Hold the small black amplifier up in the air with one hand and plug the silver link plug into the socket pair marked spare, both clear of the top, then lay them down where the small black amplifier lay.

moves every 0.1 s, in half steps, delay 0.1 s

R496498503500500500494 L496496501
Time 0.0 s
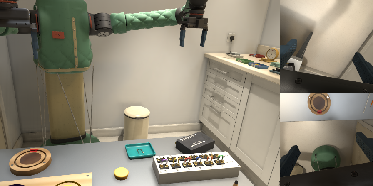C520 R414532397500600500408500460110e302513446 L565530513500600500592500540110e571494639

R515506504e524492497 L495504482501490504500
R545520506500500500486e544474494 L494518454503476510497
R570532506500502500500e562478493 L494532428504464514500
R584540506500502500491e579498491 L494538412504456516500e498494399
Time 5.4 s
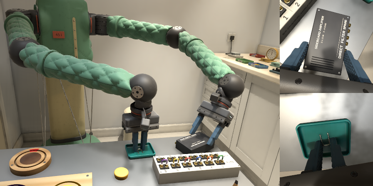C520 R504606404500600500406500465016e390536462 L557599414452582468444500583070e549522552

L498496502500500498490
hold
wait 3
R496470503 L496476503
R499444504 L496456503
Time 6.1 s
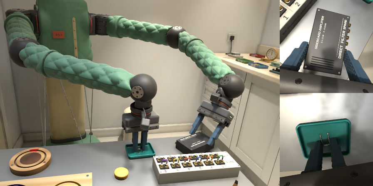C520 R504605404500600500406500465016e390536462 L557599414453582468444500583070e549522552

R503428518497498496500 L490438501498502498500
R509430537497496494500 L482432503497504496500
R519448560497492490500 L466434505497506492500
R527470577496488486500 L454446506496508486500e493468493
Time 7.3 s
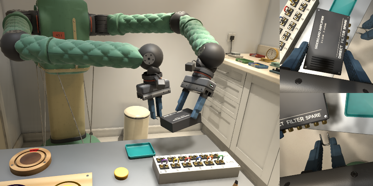C520 R520585426517598495413513453016e385530458 L542576416464588468454513588070e553503559

hold
R496494503
L498494502
hold
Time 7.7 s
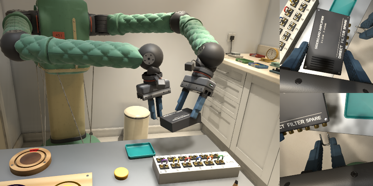C520 R519585425517598495413513453016e385530458 L542576416464588468454513588070e553502559

R498496502 L496494503
R496494503 L494490503
hold
R496494503
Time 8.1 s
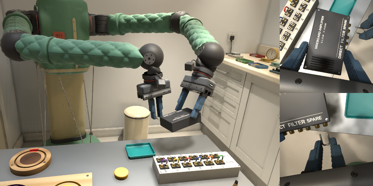C520 R519585425517598495413513453016e385530458 L542576416464588468454513588070e553502559

hold
hold
R499494496498498500500
R503492492
R503492492500498500500
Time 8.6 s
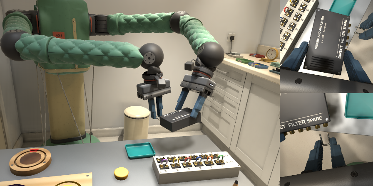C520 R520584425517598494413512452016e387529459 L542576416464588468454513588070e553502559

R501496494
hold
hold
hold
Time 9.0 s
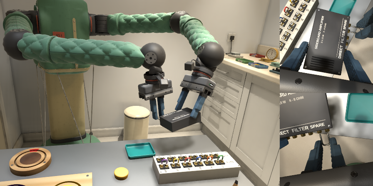C520 R521584423517598495414512451016e387529459 L542576416464588468454513588070e553502559

hold
R498496500
R497496496
R499494496
R499494496
R501496496498500498500 L496494503500502500500
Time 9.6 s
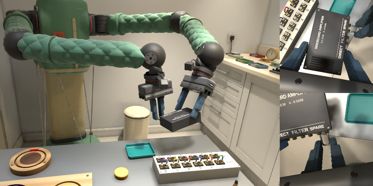C520 R521584423517598495414512451016e388529459 L542576416464588468454513588070e553502559

R501496494 L495496505502504500500
R501494494 L495496507504504501500
R501494492498500498500 L493496509505506503500
R503494492
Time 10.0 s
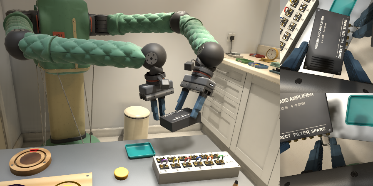C520 R522584422517598495414513451016e389529460 L542576416464588468454513588070e553502559

R503494490 L492496511506508501500
R503494490
R503494490495502497500 L490498512507510503500
R501494492
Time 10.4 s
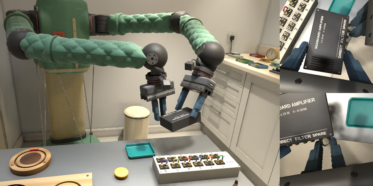C520 R522584420517598495414512451016e390528460 L542575416464588469454512588070e553502559

L491498509506508501500
R497492496498500498500 L493498507504506501500
R496494499 L495496505502504500500
hold
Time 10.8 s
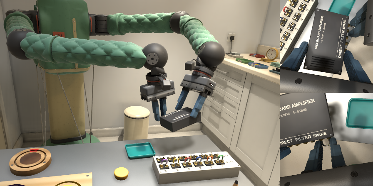C520 R522584420517598494414512451016e390528460 L542575416464588469454512588070e553503559

hold
R498494500500500500500 L498496500500500500500
R496494501502500500500 L500496498498498498500
R496494503502500500500 L500496498496498499500
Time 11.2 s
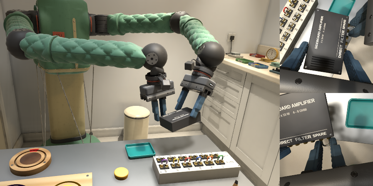C520 R522584420518598494414512451016e390528460 L541575416464588469454512588070e553503559

R497494505
hold
hold
R497494505 L498496500500498498500
R498494502500500500512 L498496502
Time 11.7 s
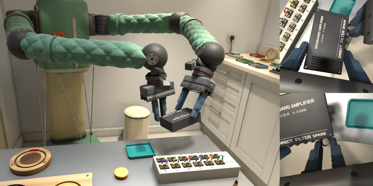C520 R522584420517598495413513452016e390528460 L542575416463587468454513588070e553503559

hold
L498496502500500498500
hold
L496496501
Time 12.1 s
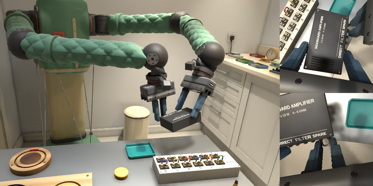C520 R522584420517598495413512452016e390528461 L542575416464588468454513588070e553503559

hold
hold
hold
R495496505
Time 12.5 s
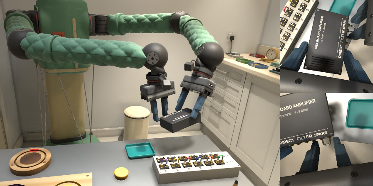C520 R522584420517598495413513452028e390528461 L542576416464588468454513588070e553503559

R486494518
R476488530
R464472531
R455458525 L500494502
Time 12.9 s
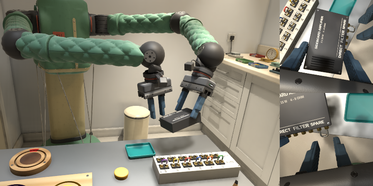C520 R519582424517598494413513452028e386528459 L542576416464588468454513588070e553503559

R458458518e477504491 L518508499501496508500
R469466510e492506497 L538524499504492516500
R482482505 L556540496505490520500
L560550496505490521500
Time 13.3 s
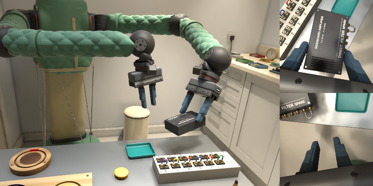C520 R511575427518598494413513452028e377526454 L549581415458585469449506586070e552510557

Re520510509 L548554497505492518500e464572445
L528552500504494512500e464564447
Re517504508 L512546502e467558452
R494494503 L501540504e470548462
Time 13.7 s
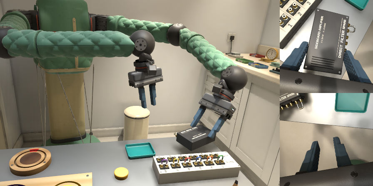C520 R512575427517598495413513452028e376526454 L558594414451582470445498584070e549520552

L496522503
L496512503
L498504502
hold
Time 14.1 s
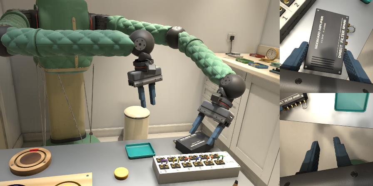C520 R511575427517598495413513452028e376525454 L557599414451582469445498584070e549522551

hold
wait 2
L498496500500500500522
hold
hold
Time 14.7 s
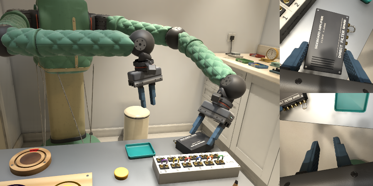C520 R511575427517598495413513452028e376525454 L558599414450581469446498584070e548523551

hold
L496492503
L499470504
L501444504
